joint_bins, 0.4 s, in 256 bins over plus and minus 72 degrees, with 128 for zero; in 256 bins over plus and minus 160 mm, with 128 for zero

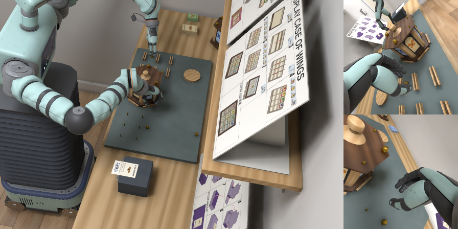R joints 93 57 -79 108 81 -67 75, 549 -80 940, 1 1 -100, 90 43 1, 24, tips 13 21 104, 20 58 105, 6 57 105. L joints 88 83 -81 105 135 -54 -26, 506 234 942, 0 0 -100, -36 93 0, 24, tips 13 -21 104, 20 -58 106, 6 -58 106. Torso joints 203. Base. Camera 636 -1214 2199, 0 65 -76, 99 10 9

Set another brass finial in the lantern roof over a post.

113 138 127 131 114 141 119 77 128 128 128 128 128 128 128 128 128 113 122 131 97 161 91 70 77 128 128 128 128 128 128 128 128 128 128 128 128 128
